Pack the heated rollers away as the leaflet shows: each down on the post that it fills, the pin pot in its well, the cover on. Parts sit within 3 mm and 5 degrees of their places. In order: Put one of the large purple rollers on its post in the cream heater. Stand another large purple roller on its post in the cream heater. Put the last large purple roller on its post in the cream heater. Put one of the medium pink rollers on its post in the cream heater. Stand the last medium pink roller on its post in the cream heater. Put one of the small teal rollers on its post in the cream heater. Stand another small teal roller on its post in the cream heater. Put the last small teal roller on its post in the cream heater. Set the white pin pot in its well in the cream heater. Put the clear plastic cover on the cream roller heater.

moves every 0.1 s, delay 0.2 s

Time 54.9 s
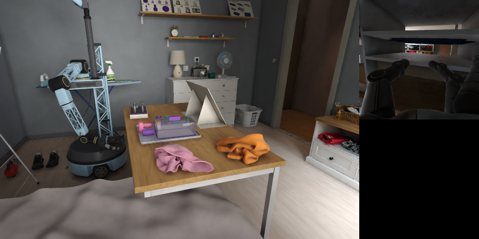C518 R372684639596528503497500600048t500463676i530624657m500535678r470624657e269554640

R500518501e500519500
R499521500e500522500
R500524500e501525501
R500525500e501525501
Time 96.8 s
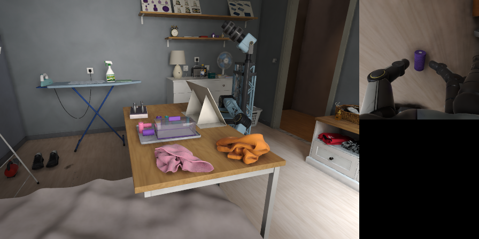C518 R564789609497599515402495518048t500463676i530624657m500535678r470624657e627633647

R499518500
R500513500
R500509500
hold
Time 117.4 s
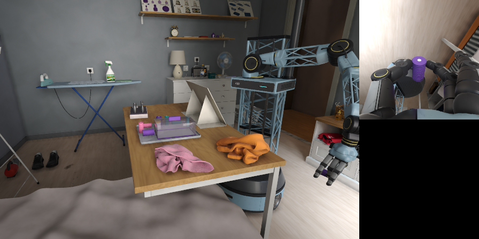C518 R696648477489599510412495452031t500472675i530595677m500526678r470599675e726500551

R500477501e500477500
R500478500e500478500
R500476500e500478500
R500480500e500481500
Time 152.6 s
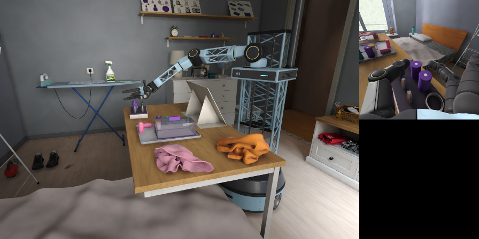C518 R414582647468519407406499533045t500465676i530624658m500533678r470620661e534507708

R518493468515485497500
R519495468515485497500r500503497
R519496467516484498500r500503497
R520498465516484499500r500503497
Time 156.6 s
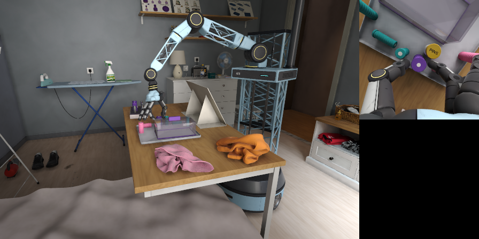C518 R465600571518596481427500431044t500465676i530625656m500532678r470625657e523450624

Rt500506498i500495505m500491497r500495504
Rt500510496i500493506m500483494r500493506
Rt500513495i500493506m500480493r500492506
Rt500513496i500492506m500480494r500492506
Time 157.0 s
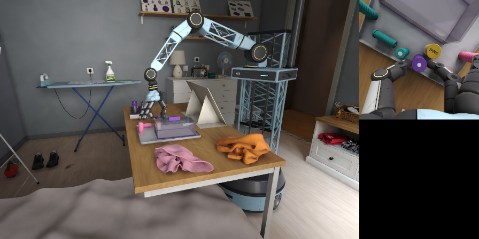C518 R465600571518596481427500431034t500470676i530624658m500528678r470623658e523450624

R500496500i500492506r500492506
R500491500i500492506r500492505
R498484502501502500500i500492505m500480493r500492505
R495479506501507500500i500492505r500492505
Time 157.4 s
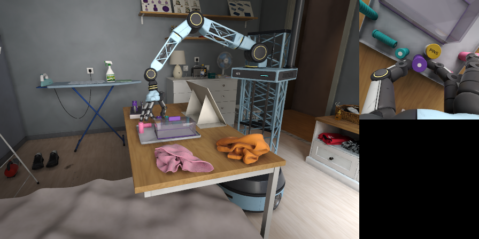C518 R465600571518596481427500431032t500472675i530616664m500527677r470615665e523450624

R488475514500512500500i500493504r500492505
R480474523500516500500i500493504r500492505
R473475530500518500500i500494503r500492504
R469476533500518500500
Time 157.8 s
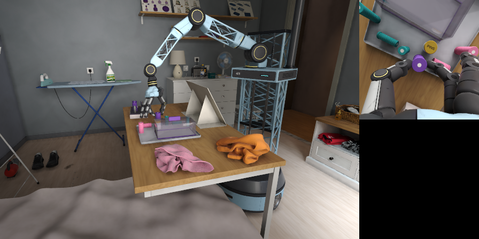C518 R463592573516597480422500438032t500472675i530605672m500527678r470604672e526444625

R468478537500518500500i500496502
R466480538499518500500
R465482538500518500500i500496501r500498501
R465484538500517500500
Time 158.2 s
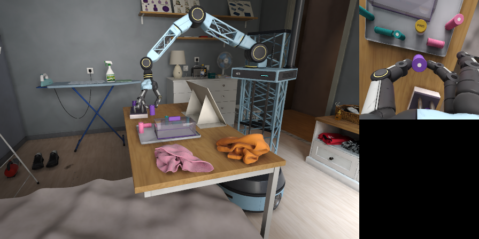C518 R451582586511597477409500459032t500472675i530599675m500527678r470596676e527441631

R465485538500517501500
R466488539500517501500
R465490539500517500500
R464492538500517500500
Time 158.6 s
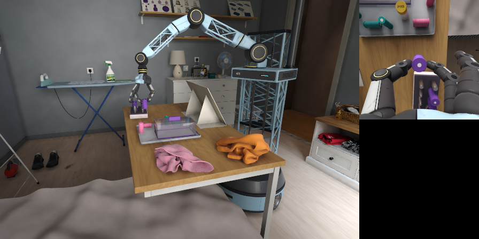C518 R436576601505597475402500482032t500472675i530595676m500527678r470595677e526442637

R466495537500516501500
R470499533500514501500
R476503526500511501500
R483505518500508500500
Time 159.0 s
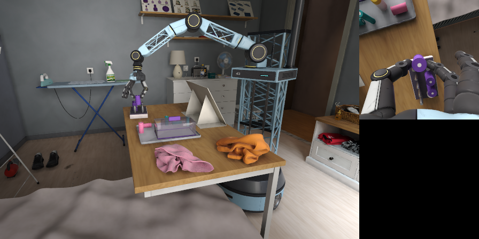C518 R421572616499597474400501506032t500472675i530595676m500527678r470594677e523449642

R491504510
R497501504501502501500
hold
R500499499
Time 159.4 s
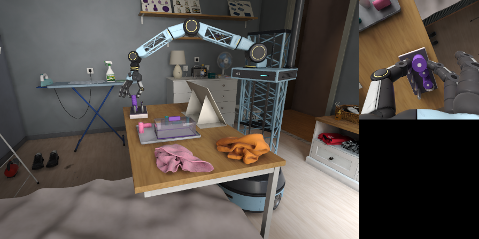C518 R414574624496597474402501518032t500472675i530595676m500527678r470594677e520456644

hold
hold
R501503499500500502500
R502505499501500503500
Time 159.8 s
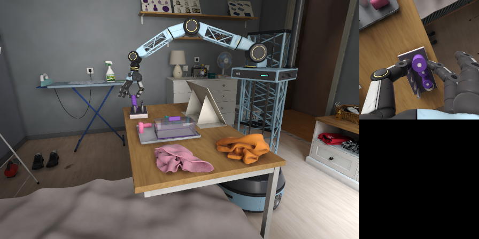C518 R413574624495597475402500518032t500472675i530595676m500527678r470594677e520455644

R503508499
R501508500
R500510500
R500510500
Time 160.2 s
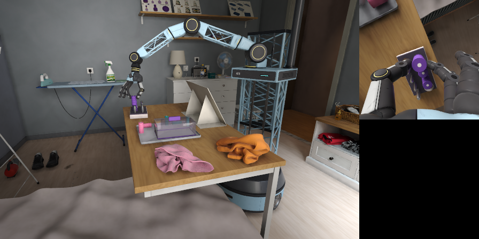C518 R414575624493597476402497518032t500472675i530595676m500527678r470594677e521454644

R501513500
R500517500
R500522500
R500523500
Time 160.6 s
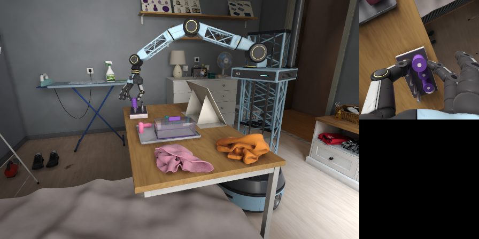C518 R414580624493597476402497518032t500472675i530595676m500527678r470594677e520456644

R500519500
R500514500
R500508500
hold
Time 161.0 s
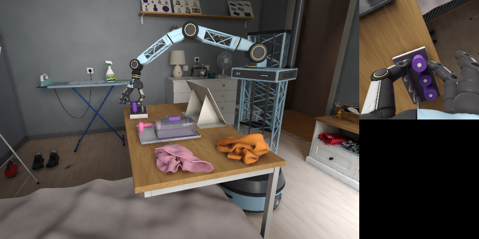C518 R414589624493597476402497518032t500472675i530595676m500527678r470594677e518462644

hold
Rt500509498m500484495
Rt500503499m500495498
R500500499t500499500m500501500
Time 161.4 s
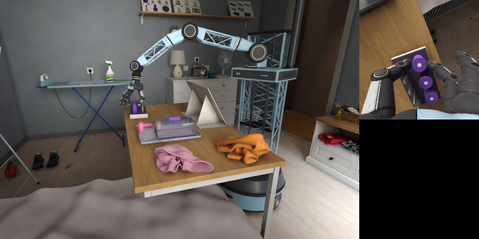C518 R414591624493597476402497518032t500471675i530595676m500527678r470594677e518463644

hold
Rt500499500
Rm500501500
Rt500497500i500502499m500503500r500502499
Rt500494500i500511495m500506500r500511494
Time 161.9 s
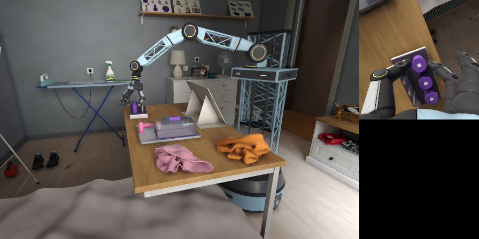C518 R414591624493597476402497518035t500470675i530595676m500528678r470594677e518463644

Rt500495500i500516491r500519490
Ri500520488m500503500r500520488
Ri500518488r500515489
Ri500513491r500506495
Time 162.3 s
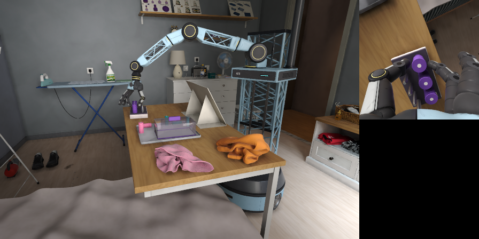C518 R414591624493597476402497518045t500465675i530604671m500533678r470605672e518463644

R501499501i500507494r500506495
R501496500i500503497
R501492499i500502498r500505496
R502486492501503500500i500503497r500505496
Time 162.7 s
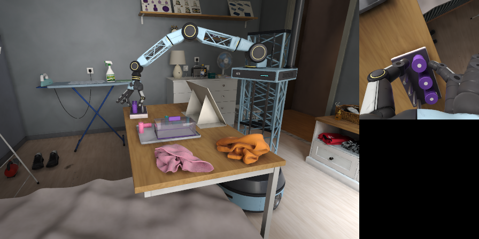C518 R414591624493597476402497518047t500464675i530623659m500534678r470615665e518463644

R505482483503507499500r500505496
R510482466504511498500i500505496r500505496
R514487452505513498500r500505495e509477459
R517493443505513498500i500504497
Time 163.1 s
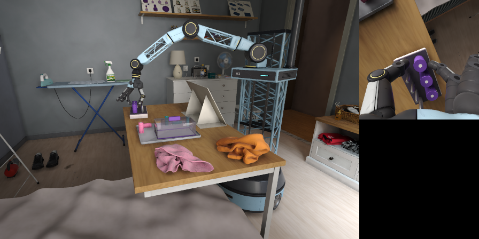C518 R415586621492597478403497523047t500464675i530621660m500534678r470620662e519458641

R517496442505513497500i500501499r500504496
R517498441505512497500r500503497
R517500442505512497500r500503497
R518502441504511497500
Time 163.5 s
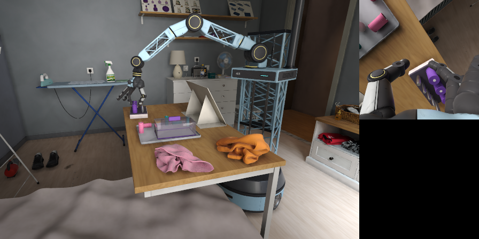C518 R421582601491599485408498540047t500464675i530625656m500534678r470620661e523450623

R518503442504511497500i500502498r500503497
R517505442504510497500r500503497
R517506442504510497500r500503497
R517507442503510497500r500503497
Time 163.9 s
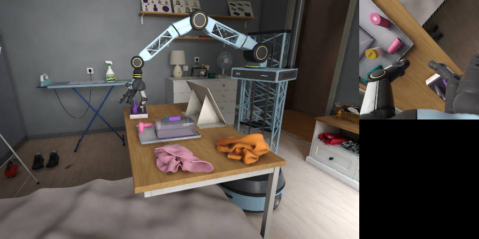C518 R428583581493599491415499553047t500464675i530623659m500534678r470619662e528450603

R517508444503510497500i500503497r500503497
R515510450502509497500r500504496
R512510457502508498500
R509509469501506498500r500506495
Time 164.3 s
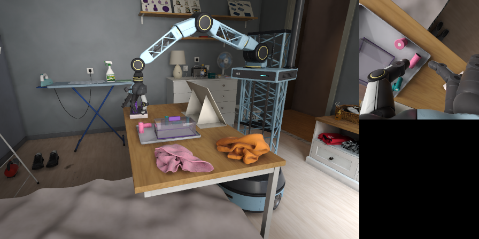C518 R436586556497600498425499566047t500464675i530623659m500534678r470616664e532456586

R506506479501503499500
R503504490
R501501497500500500500r500505496
Rr500505496
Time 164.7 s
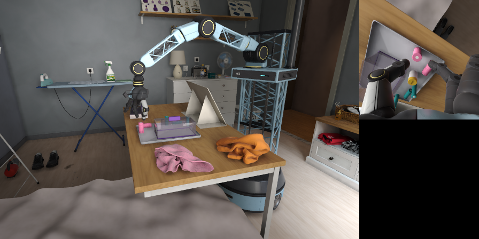C518 R440589542500600500431500572047t500464675i530622659m500534678r470617664e535462577

Rr500505496
Rr500504496
R500504500t500503500i500502498m500497500r500503497
R500513500m500495499r500501499
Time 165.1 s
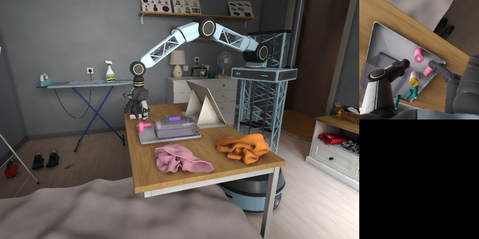C518 R441590541500600500431500572047t500464675i530622659m500534678r470622660e535463577

R500520500t500500501m500499500r500501499
R500521500500501499500t500501500m500499500
R500517500t500506499i500501499m500492499r500497503
R500512500499500500500t500501500i500503497m500500501r500501499
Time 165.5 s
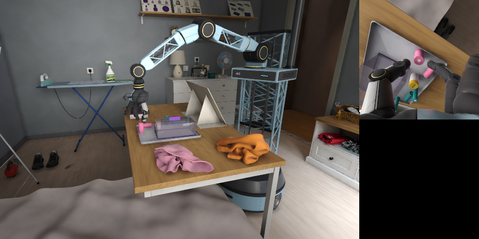C518 R441594541500600500431500572042t500466676i530621660m500531677r470624658e534466577

R500508500i500505496r500501499
Rm500504501
Ri500504497r500503497
Ri500501499r500504496
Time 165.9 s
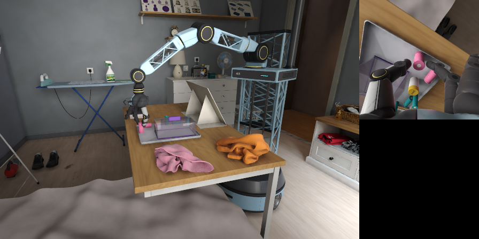C518 R441599541500600500431501572038t500468676i530621660m500529678r470622659e533470577

hold
Rt500502500m500498500r500503497
Rt500505500m500494500
Rt500508500m500491500
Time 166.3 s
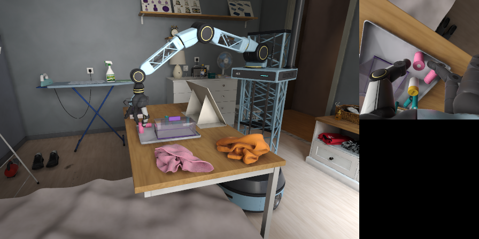C518 R441600541500600500431501572041t500467676i530624657m500531678r470622659e533470577

Rt500510500m500494500
Rt500505500m500494500
Rt500501500m500496499r500503497
Rt500505498i500499500m500487496r500501499
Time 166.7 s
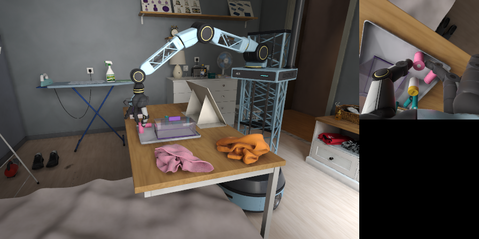C518 R441600541500600500431501572028t500473676i530623659m500524679r470621660e533470577

Rt500510496i500495504m500480492r500497502
R500499500t500513495i500492506m500479491r500494505
R500494500t500514495i500493505m500479492r500493505
R500487501500501500500i500496503r500495504
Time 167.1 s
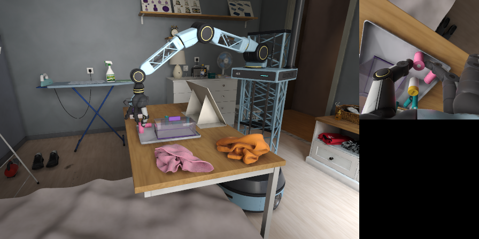C518 R441600541500600500431501572025t500474676i530618663m500522678r470618662e533470577

R500481506500505500500i500499501r500496503
R499479513500510500500r500495504
R496477525500514500500r500497502
R495476536501517500500
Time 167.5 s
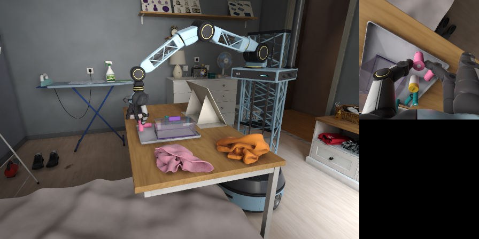C518 R441595542500600499433501574024t500475676i530608671m500522678r470611668e533466577

R494477544500518500500
R494479547500519500500i500499500r500499501
R493481551500518499500
R494482551500518499500i500499500r500499500
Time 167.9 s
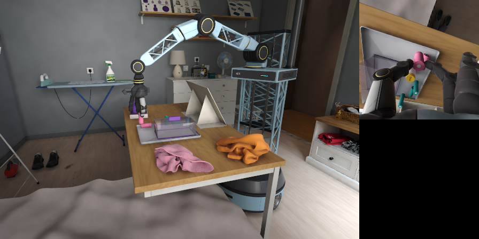C518 R439586554500600500451500587024t500475676i530609670m500522678r470608670e534457581

R494484552501517499500i500495503
R493485552501517500500i500493504r500502498
R493487553501517500500
R493488553500517500500
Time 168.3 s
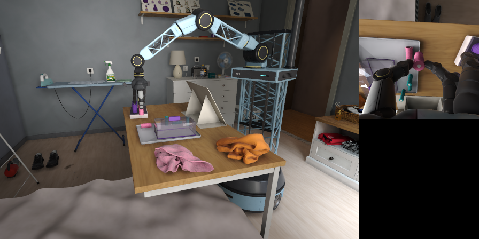C518 R436579575500600499474501597024t500475676i530606671m500522678r470603673e533450590

R493489553500516500500i500497501
R493491554500516500500
R493494553500516500500i500497501
R493496553501516500500i500496501
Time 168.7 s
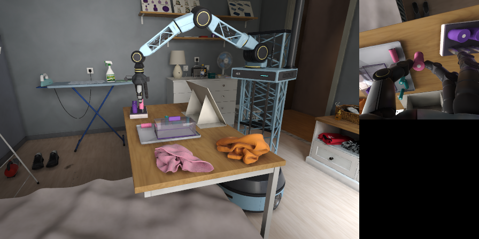C518 R433575593500600500495500600024t500475676i530600674m500522678r470602674e532446598

R494499548501514500500
R495502540500512500500
R496504530500509500500
R498504520500506500500
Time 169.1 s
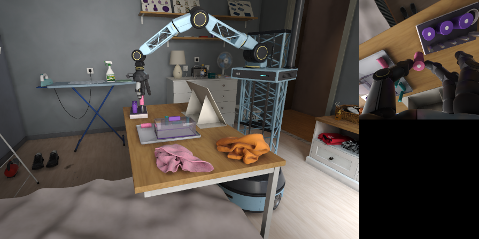C518 R430572614500600500517500599024t500475676i530595676m500522678r470602674e529445606

R499503509
hold
hold
hold
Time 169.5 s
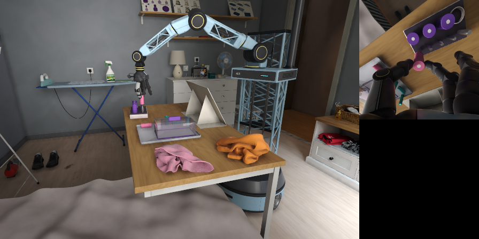C518 R428574626500600500528500596024t500475676i530594676m500522678r470602674e527447611

R500501500501500499500
R499504501
R499507500500500499500
R499508500
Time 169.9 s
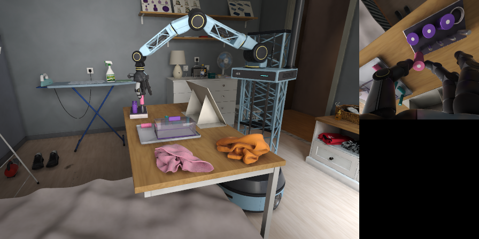C518 R428574626500600500528500596024t500475676i530594676m500522678r470602674e527447610

R500509500
R500510500
R500514500
R500517500
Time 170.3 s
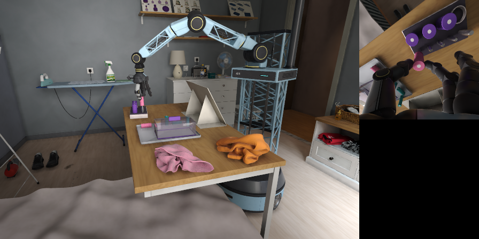C518 R428577626501600500528500596024t500475676i530594676m500522678r470602674e526450611

R501522500
R501523500
R500519500
R500514500
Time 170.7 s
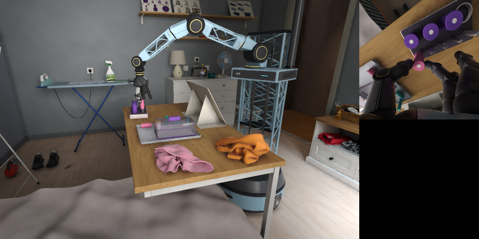C518 R427583626501600500528499596024t500475676i530594676m500522678r470602674e524454611

hold
R500503500
hold
hold
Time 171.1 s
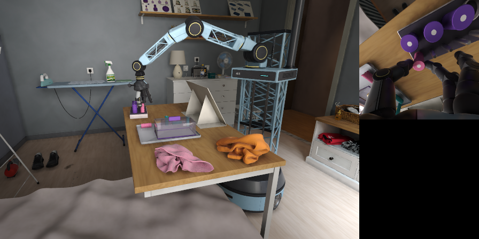C518 R428590626501600500528499596024t500475676i530594676m500522678r470602674e523458611

Rt500507498m500489497r500503498
R500500500t500499500m500499500r500501500
Rm500501500
Rt500499500
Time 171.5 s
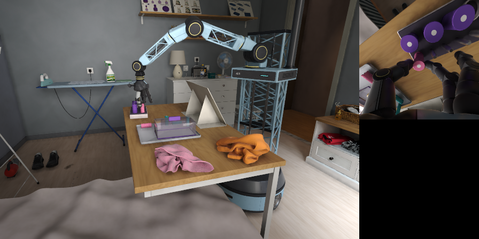C518 R428590626501600500528500596024t500475676i530594676m500522678r470601674e523458611

Rt500499500
Rt500499500i500502499m500501500
Rt500495500i500507497m500505500r500505497
Rt500493500i500518490m500507499r500513491
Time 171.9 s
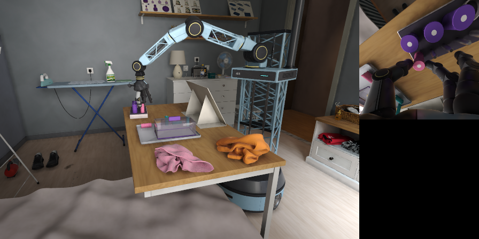C518 R428591626501600500528500596028t500473676i530594676m500525678r470602674e523458611

Rt500495500i500520488r500515489
Rt500498500i500519488m500502500r500510493
Ri500513491r500511491
Ri500508494r500508493
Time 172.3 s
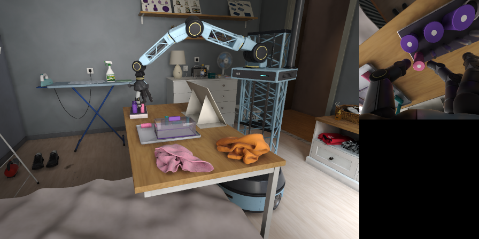C518 R428591626501600500528500596039t500467676i530610668m500530678r470612667e523458611

Ri500503497
Ri500503497r500503497
R500498500
R500495500i500504496r500501499
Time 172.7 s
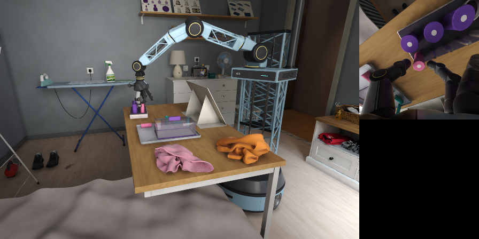C518 R428591626501600500528500596040t500467676i530622659m500530678r470623658e523458611

R501488498500499500500
R502479495501497501500
R505475484502493502500
R511478467503488503500
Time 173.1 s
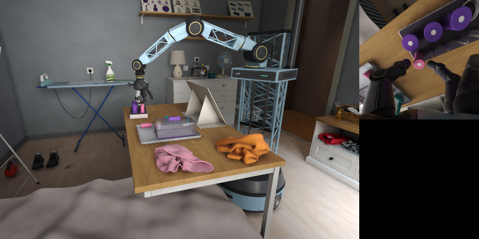C518 R428588625501600500527500596040t500467676i530622660m500530678r470624657e523457611

R515489452503486503500
R517500447504485503500
R517509447504486503500
R517513447503487504500
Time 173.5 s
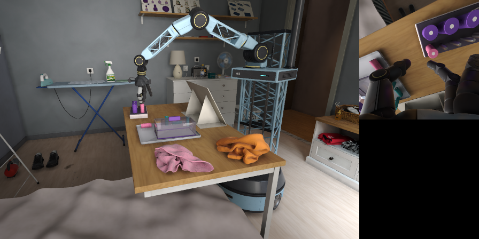C518 R432581612496600503512497599040t500467676i530622660m500530678r470624657e529447603

R517516447502488504500
R517518449502488504500
R516521450502488503500
R516522450502489503500
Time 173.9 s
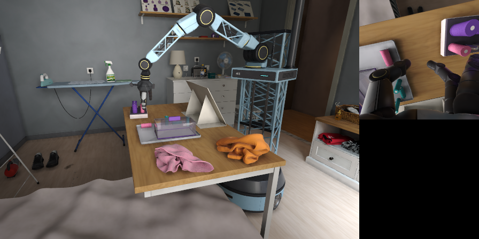C518 R439586591490599506494493600040t500467676i530622660m500530678r470624657e536445590

R515522454501490503500
R514520459501491503500
R510516468500493503500i500505496
R508512477500495502500
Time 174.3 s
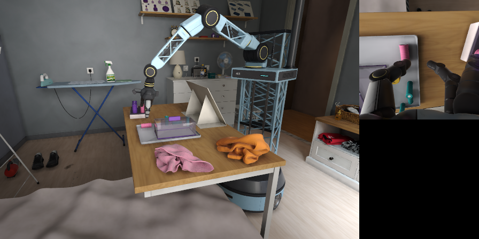C518 R446595572485599506479491597040t500467676i530622660m500530678r470624657e540448578

R504507487500497501500i500503497
R502503495
Ri500499500
hold
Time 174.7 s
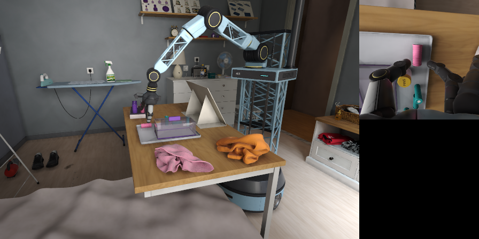C518 R448599564483598506473489596040t500467676i530625656m500530678r470624657e543450573

hold
R500508500i500501500
R500517500i500500501
R500522500i500500501
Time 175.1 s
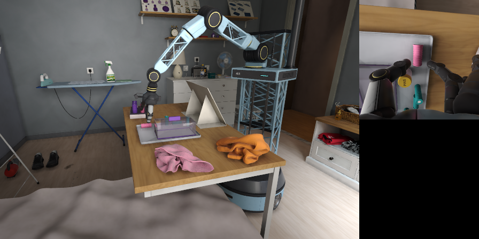C518 R448599564482598506473490596040t500467676i530624657m500530678r470624657e543451573

R500520500
R500514500
R500510500i500501499
hold
